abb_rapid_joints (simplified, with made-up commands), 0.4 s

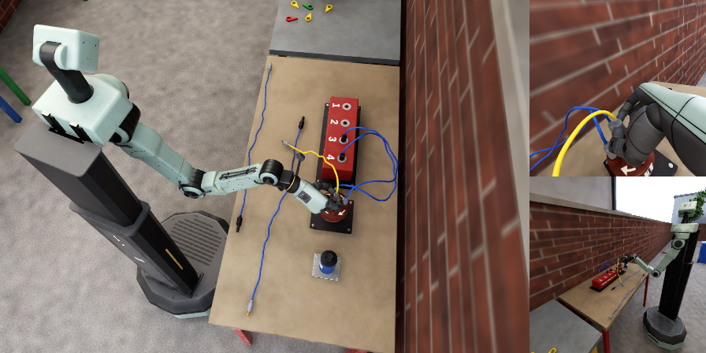R joints 75 18 106 -12 -62 76, 256 -681 1030, 58 -57 -59, -69 -73 3, 4, tips 21 40 128, 24 71 132, 8 54 76, -14 52 67. Torso joints 646. Base. Camera -394 -768 2345, 42 24 -88, 41 -91 -6
MoveAbsJ [75.2,18.4,105.6,-11.9,-61.9,76.2], v10, fine, tool0;
g_MoveTo 3.6;
Set_thumb [20.6,39.6,128.2];
Set_index [24.1,70.6,131.8];
Set_middle [8.1,54.0,75.6];
Set_ring [-14.1,51.6,67.2];
Set_torso [646.4];
Set_base [0.0,0.0,0.0];

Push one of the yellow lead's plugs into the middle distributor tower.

MoveAbsJ [75.0,18.8,104.2,-12.4,-61.0,76.5], v20, fine, tool0;
g_MoveTo 0.0;
Set_thumb [27.5,65.0,114.2];
Set_index [30.2,45.8,113.9];
Set_middle [8.1,55.0,72.6];
Set_ring [-14.1,52.6,65.2];
